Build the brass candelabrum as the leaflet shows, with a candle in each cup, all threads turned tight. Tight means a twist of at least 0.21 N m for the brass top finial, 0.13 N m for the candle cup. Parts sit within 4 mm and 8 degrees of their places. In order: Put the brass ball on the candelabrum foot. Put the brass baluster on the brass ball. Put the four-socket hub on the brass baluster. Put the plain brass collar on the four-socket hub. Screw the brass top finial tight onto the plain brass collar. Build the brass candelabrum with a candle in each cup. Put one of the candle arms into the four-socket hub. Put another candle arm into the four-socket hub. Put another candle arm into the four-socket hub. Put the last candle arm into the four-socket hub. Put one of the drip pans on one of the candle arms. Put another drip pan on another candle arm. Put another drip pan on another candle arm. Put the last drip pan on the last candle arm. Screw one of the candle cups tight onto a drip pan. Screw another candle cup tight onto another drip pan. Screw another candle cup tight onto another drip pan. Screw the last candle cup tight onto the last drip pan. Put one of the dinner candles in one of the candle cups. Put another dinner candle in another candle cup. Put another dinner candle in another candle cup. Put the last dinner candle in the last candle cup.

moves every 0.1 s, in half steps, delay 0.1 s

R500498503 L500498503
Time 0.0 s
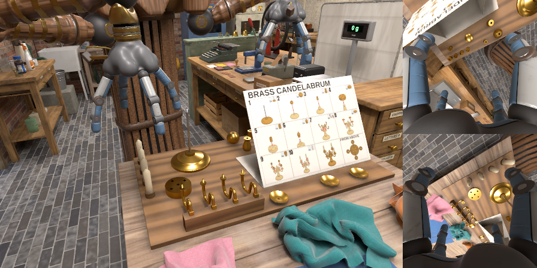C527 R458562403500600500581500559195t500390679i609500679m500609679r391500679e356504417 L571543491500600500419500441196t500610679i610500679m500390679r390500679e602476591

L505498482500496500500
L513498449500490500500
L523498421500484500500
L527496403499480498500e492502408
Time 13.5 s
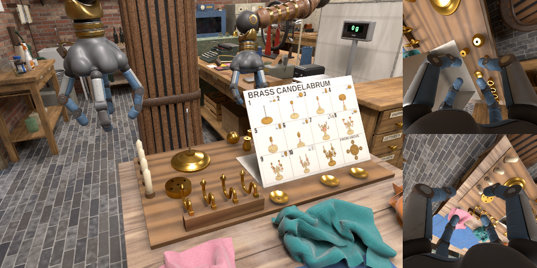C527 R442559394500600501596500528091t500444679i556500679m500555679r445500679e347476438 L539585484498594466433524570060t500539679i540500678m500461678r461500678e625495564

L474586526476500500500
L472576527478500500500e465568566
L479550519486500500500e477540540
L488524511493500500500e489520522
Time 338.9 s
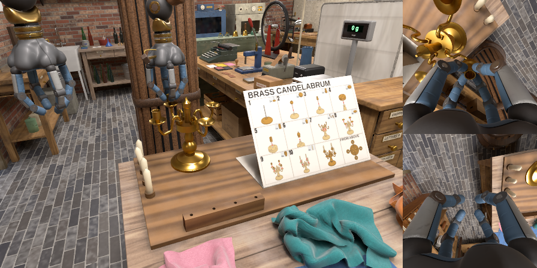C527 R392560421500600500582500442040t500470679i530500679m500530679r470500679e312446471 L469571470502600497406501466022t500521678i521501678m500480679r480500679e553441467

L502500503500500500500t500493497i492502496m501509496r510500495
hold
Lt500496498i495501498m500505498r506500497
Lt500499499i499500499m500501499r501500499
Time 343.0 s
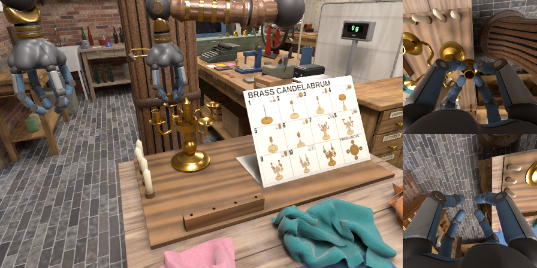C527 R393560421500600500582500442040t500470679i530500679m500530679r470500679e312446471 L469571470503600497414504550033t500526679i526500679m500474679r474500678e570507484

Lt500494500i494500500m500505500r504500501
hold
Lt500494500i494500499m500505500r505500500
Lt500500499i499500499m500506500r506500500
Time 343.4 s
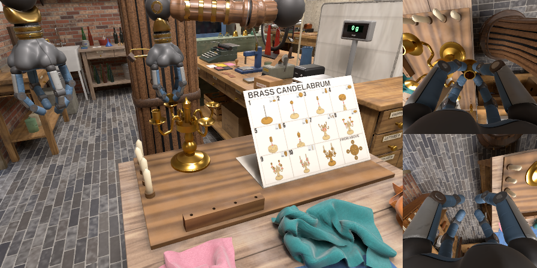C527 R392560421500600500582500442040t500470679i530500679m500530679r470500679e312446471 L469571470503600497414504551025t500522680i523500680m500477679r477500680e570506484

Lt500500499m500501499r506500499
Lt500495498i495500498m500504498r503500498
Lt500490497i488500495m500509495r507500495
Lt500489495i485500493m500512494r509499494
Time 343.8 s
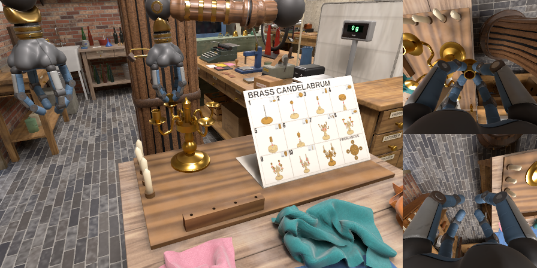C527 R393560421500600500582500442040t500470679i530500679m500530679r470500679e312446471 L469571470503600497414504551024t500521679i523500680m500478679r479500679e570506484

L502498503500526500500t500491496r510500495e500478490
L502498503500566497500i488501494r510500495
L502498503502592496500t500492496i488502494m502513494r511500495e502444474
L501498502503600498500t500490495i486503493m502514493r512499494
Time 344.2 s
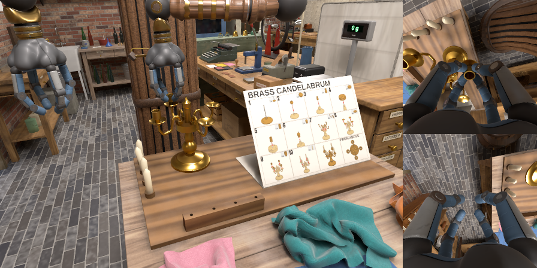C527 R393560421500600500582500442040t500470679i530500679m500530679r470500679e312446471 L469571470503600497435505576022t500520679i521498679m499478679r479500679e571502482

L501498502503600498500t500489494i484503491m502516491r514499492e500444478
L502498503503598498500r515499492
L502498503503598498500e493446480
L501498502503600498500i484502492r514499493
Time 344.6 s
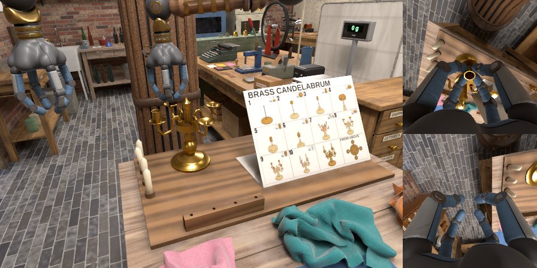C527 R392560421500600500582500442040t500470679i530500679m500530679r470500679e312446471 L469572470503600497505503600022t500520679i521499679m499479679r480501678e570490477

L501498502502600496500m503516492e490452482
L502498503502598496500
L502498503505598497500e490452485
L501498502505600497500
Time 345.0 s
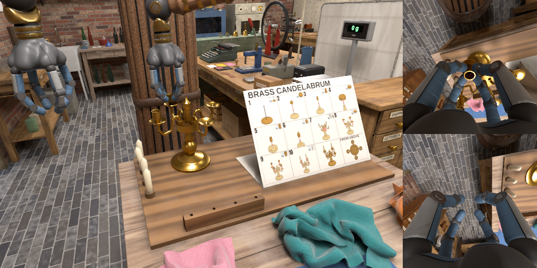C527 R392560421500600500582500442040t500470679i530500679m500530679r470500679e312446471 L469572470503600496573500569022t500520679i521499679m499479679r479500678e569479474

L501498502502600496500e485454486
L501498504502600496500
L501498504503600498500e486460490
L502498503503598498500
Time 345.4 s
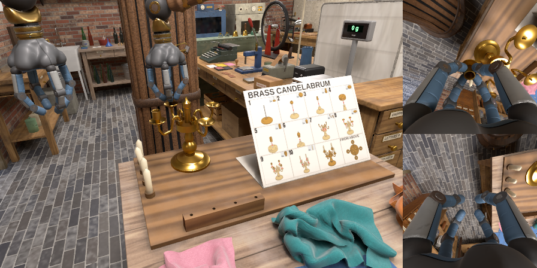C527 R392560421500600500582500442040t500470679i530500679m500530679r470500679e312446471 L469572470503600496600497499022t500520679i521499679m499479679r479500679e566469471

L501496502503596498500i484503492r514498493e481460491
L501498504502596496500
L500498503502596496500
L502498503503594498500e484464494
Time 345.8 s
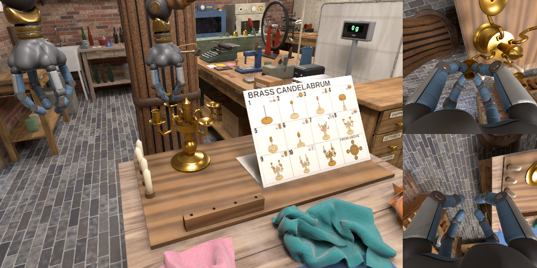C527 R393560421500600500582500442040t500470679i530500679m500530679r470500679e312446471 L469572470503600496573495432022t500520679i521499679m500479679r480500679e563460469

L502496503503594498500
L501496502502596496500
L500498503502596496500e484470494
L501498504503594498500
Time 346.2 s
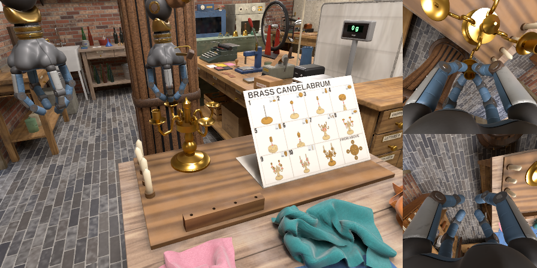C527 R393560421500600500582500442040t500470679i530500679m500530679r470500679e312446471 L469572470503600496509496400022t500520679i521500679m500479679r480500679e559453468

L501498504503594498500e481470497
L501498502503594498500
L501498502502596496500e481474497
L502498503502596496500
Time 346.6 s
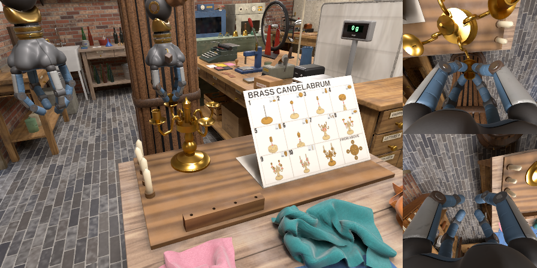C527 R392560421500600500582500442040t500470679i530500679m500530679r470500679e312446471 L469572470503600497441499419022t500520679i521500679m500479679r480500678e556447467

L502498503503594498500e482476498
L502498503502576499500
L501498502500538500500
L501498502500510500500
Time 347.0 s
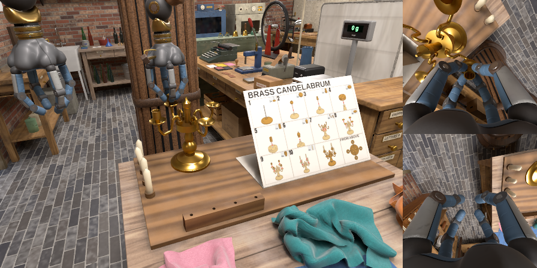C527 R392560421500600500582500442040t500470679i530500679m500530679r470500679e312446471 L469572470503600497405502468022t500520679i521500679m500479679r480500678e552441466

Lt500491495i486503492m503514493r511499494
Lt500492496i488503493m503512494r509499495
Lt500496498i493502497m501507497r505500498
Lt500499500i499500500m500501500r501500500
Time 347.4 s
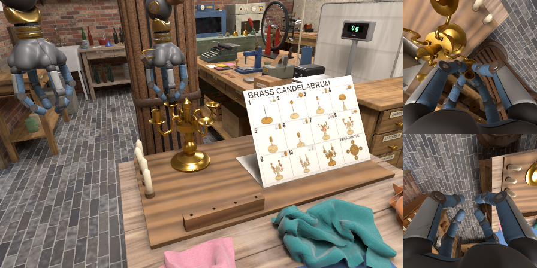C527 R393560421500600500582500442040t500470679i530500679m500530679r470500679e312446471 L469572470503600497405502469022t500520679i521500679m500479679r480500678e552441466

L502498503500498500500t500501500i501500500m500499500r499500500
L502498503500496500500i501500500m500498500r499500500
L502500503498490501500t500502499i502500499m500498499r498500499
L502500503498480501500t500502499i502500499m500498499r498500499
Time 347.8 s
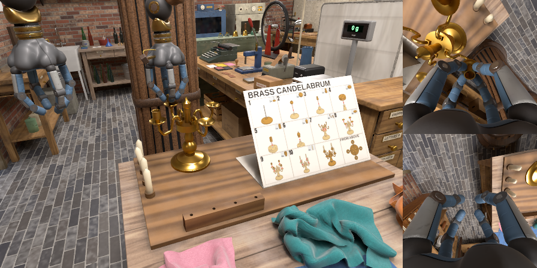C527 R392560421500600500582500442040t500470679i530500679m500530679r470500679e312446471 L469571470503600497406502467026t500522680i523500680m500477679r478500679e552441466

L502498503498460501500t500505499i504500499m500496499r495500499e507510500
L501498502498430501500i503500500m500497500r496500500
L501500504498410504500t500502500e516524501
L501500504496404505500r500500501
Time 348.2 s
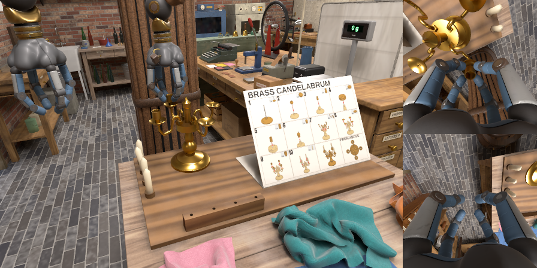C527 R392560421500600500582500442040t500470679i530500679m500530679r470500679e312446471 L469571470503600497426500432034t500527679i526500679m500474678r473500678e554444467

L502498503497404502500e511530502
L501500504497404502500
L501500504497404502500e516528501
L501498504498404504500
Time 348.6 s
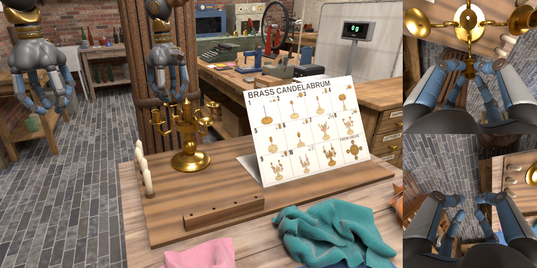C527 R392560421500600500582500442040t500470679i530500679m500530679r470500679e312446472 L469572470503600497491497400034t500526679i526500679m500474679r474500679e558450467

L501500502497402502500e517530503
L502500503497402502500
L500498503495404503500e512532504
L501500504495404503500
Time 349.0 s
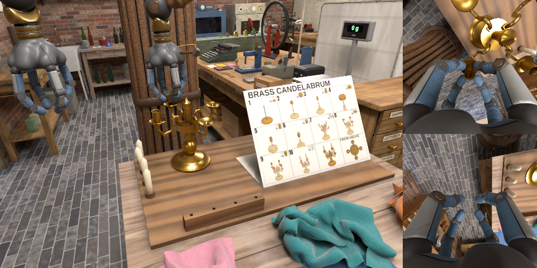C527 R393560421500600500582500442040t500470679i530500679m500530679r470500679e312446471 L469571470503600497561496421034t500526679i526500679m500474679r474500679e561457468

L502498503497404502500e515538507
L502500503498404504500e513538508
L500500503496402505500
L502500503497402502500e510540508
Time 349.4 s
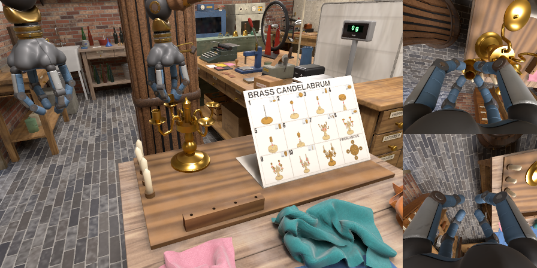C527 R392560421500600500582500442040t500470679i530500679m500530679r470500679e312445471 L469572470503600497598497483034t500526679i526500679m500474679r474500679e565465470

L502498503497404502500
L500500503498404504500e510542510
L501500504498404504500
L502500503495404503500e508542511
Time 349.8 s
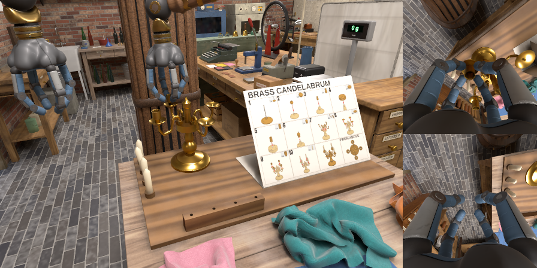C527 R392560421500600500582500442040t500470679i530500679m500530679r470500679e312446471 L469572470503600497584499554034t500526679i526500679m500474679r474500679e567474472

L502500503495404503500
L500498503497404502500e506546513
L501498504497402502500
L502500503497400502500e507548517
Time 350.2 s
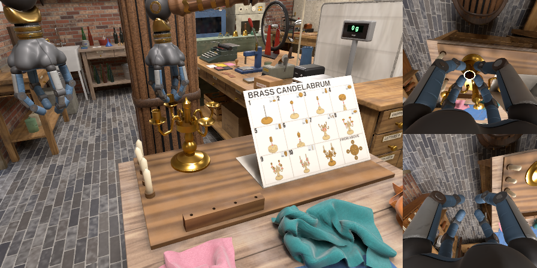C527 R393560421500600500582500442040t500470679i530500679m500530679r470500679e312446471 L469571470503600497526502597034t500526679i526500679m500474679r474500679e569484475

L502500503496400505500
L501500502495398503500e502552520
L501500504497398502500
L500498503497400502500e498554521
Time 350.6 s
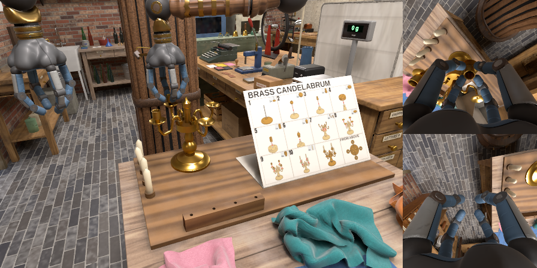C527 R393560421500600500582500442040t500470679i530500679m500530679r470500679e312446471 L469571470503600497451504587034t500526679i526500679m500474679r474500679e571495479

L502500503497410502500
L502500503497446502500
L501500504498482501500
hold
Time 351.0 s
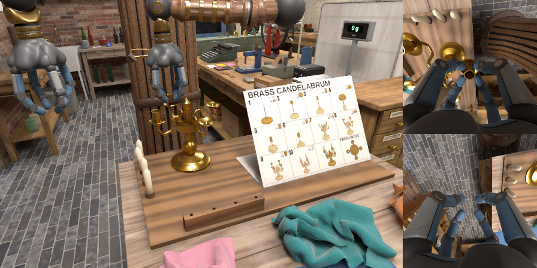C527 R392560421500600500582500442040t500470679i530500679m500530679r470500679e312446471 L469572470502600497413503550034t500526679i526500679m500474679r474500679e571506484

L501498502
hold
Li499500500r501500500
Lt500495500i495500500m500505500r505500500
hold
Lt500495500i494500500r506500500
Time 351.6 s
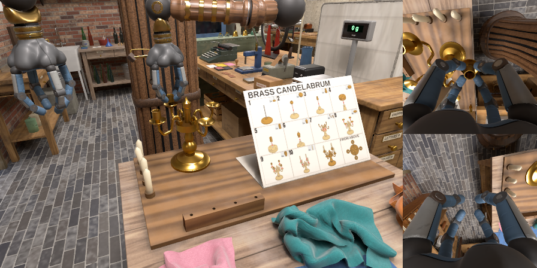C527 R392560421500600500582500442040t500470679i530500679m500530679r470500679e312446471 L469572470503600497413504550032t500526679i525500679m500474679r475500679e570506484

Lt500499500i499500500m500505500r506500500
Li498500499m500501500r502500499
Lt500495498i492500496m500506497r507500496
Lt500491495i487500493m500510494r511500493
Lt500492496
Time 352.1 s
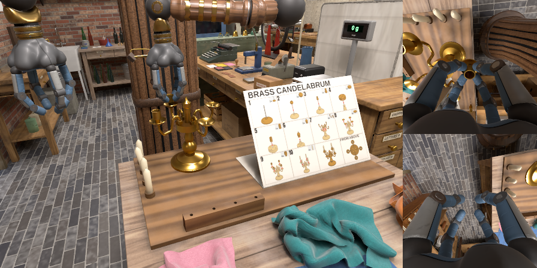C527 R392560421500600500582500442040t500470679i530500679m500530679r470500679e312446471 L469571470503600497413504550025t500522679i523500680m500478679r479500679e570506484

L501498504499526498500e499478488
L501498504500568497500i489501495
L502498503503594498500m501510495e502442474
L501498502505598497500t500492496i487501494m501512494r512500494
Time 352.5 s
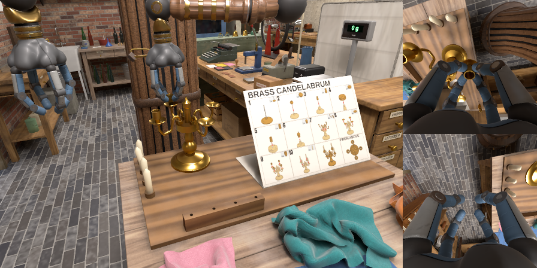C527 R393560421500600500582500442040t500470679i530500679m500530679r470500679e312446471 L469572470503600496428505569023t500521678i522499679m500479678r480500679e571502482

L502498503503598498500t500491495i484501492m500514493r514500493e496442476
L502498503503600498500
L502498503503600498500
L500498503503600498500e492448481
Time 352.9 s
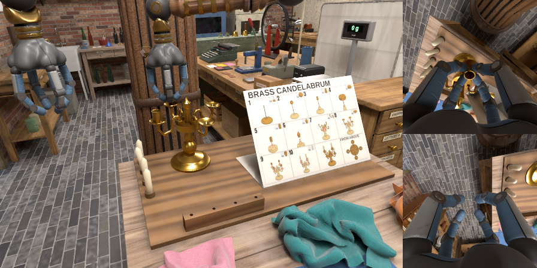C527 R392560421500600500582500442040t500470679i530500679m500530679r470500679e312446471 L469572470503600497495504600022t500521678i521500679m500479678r480500679e570489477

L502498503502600496500r514500492
L502496503502598496500
L500498503505598497500e490454485
L500498503505600497500
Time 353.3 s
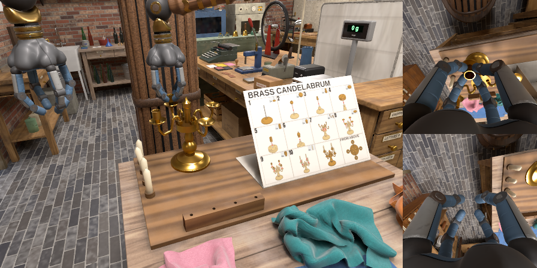C527 R392560421500600500582500442040t500470679i530500679m500530679r470500679e312446471 L469572470503600496565501576022t500521678i521500679m500479678r480500679e569479473

L502498503502600496500e486456488
L502496503502598496500
L502496503503596498500e486458490
L500498503503596498500
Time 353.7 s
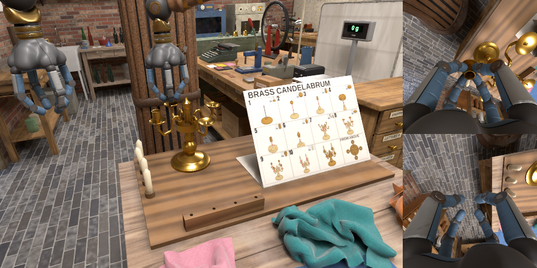C527 R392560421500600500582500442040t500470679i530500679m500530679r470500679e312446471 L469572470503600496599497510022t500521678i521500679m500479678r480500678e566469471

L501498502502596496500e486460490
L502498503502596496500
L502498503502594496500e485466493
L501498502503594498500
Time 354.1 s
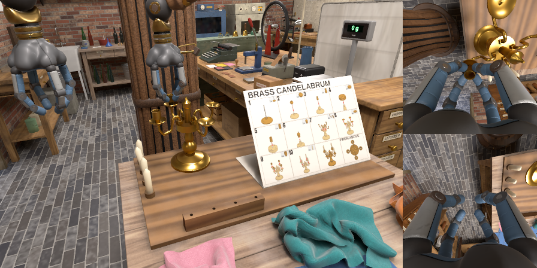C527 R392560421500600500582500442040t500470679i530500679m500530679r470500679e312446472 L469572470503600496580495440022t500521678i521500679m500479678r480500678e563460469

L501498502503596498500e484464494
L501498504502596496500
L501496502502594496500
L501498502503594498500e483474497
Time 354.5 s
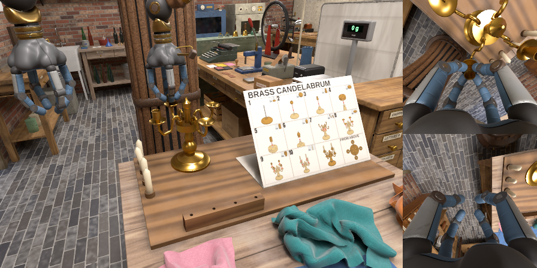C527 R393560421500600500582500442040t500470679i530500679m500530679r470500679e312446471 L469572470503600496520496402022t500521678i521500679m500479678r480500678e559453467

L502498503503596498500
L502498503502596496500e485472496
L502498503502594496500
L500498503503594498500e483472497
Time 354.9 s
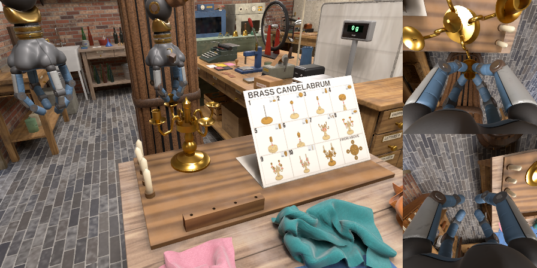C527 R392560421500600500582500442040t500470679i530500679m500530679r470500679e312446471 L469572470503600497450499414022t500521678i521500679m500479678r480500678e555447467

L500498503503594498500
L501498502502580499500e487478499
L502498503500544500500
hold
